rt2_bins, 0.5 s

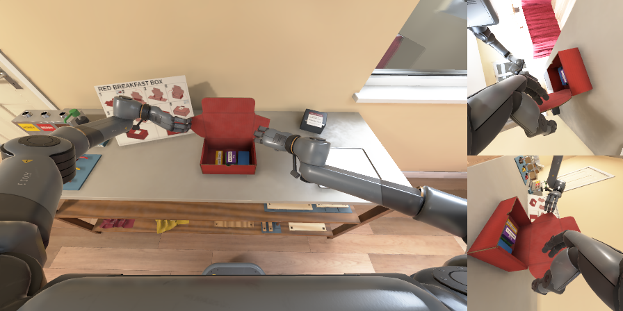R 582 -135 172, 66 1 -75, 31 91 28, 61, tips 17 9 124, 27 86 125, 6 86 124, -16 86 121. L 687 220 186, 61 -62 -49, 71 70 1, 45, tips 17 -16 123, 26 -78 125, 6 -78 125, -15 -78 121. Base. Head 0 52. Camera 125 0 669, 62 0 -79, 0 -100 0

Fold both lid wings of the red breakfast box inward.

0 149 115 132 111 103 194 109 128 132 128 128 125 128 128 126 128 128 127 128 128 128 128 128 128 128 135 128 128 128 128 128 128 128 128 128 128 128 128 128 128 128 128 128
